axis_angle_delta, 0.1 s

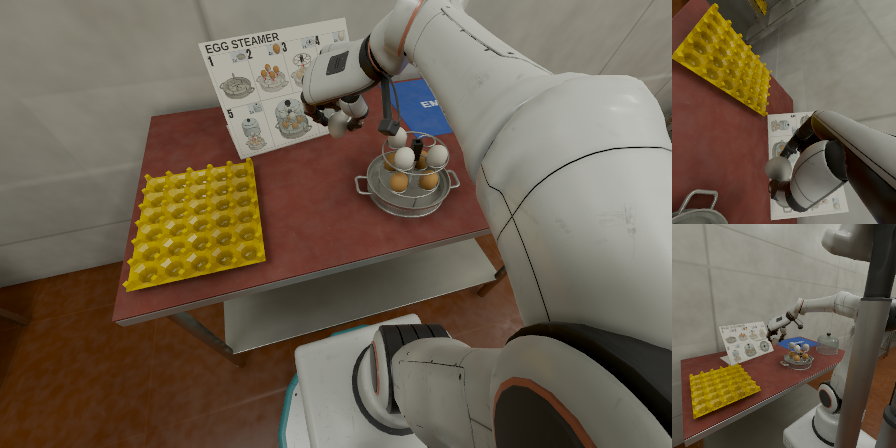R 534 -13 208, 44 -24 -86, 51 86 2, 23, tips 21 36 176, 22 96 178, 9 64 89, -15 61 79, -31 59 72. Base. Camera 11 137 566, 58 -16 -80, -27 -96 0

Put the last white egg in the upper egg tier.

position: -0.1 -5.3 0.9; rotation: 0.05 0.21 -0.98 4.6; gripper: 0.8; thumb: 0.1 1.0 -0.2; index: 0.1 -1.0 -0.2; middle: 0.0 0.0 0.0; ring: 0.0 0.1 0.0; little: 0.1 -0.1 0.1
base: 0.0 0.0 0.0
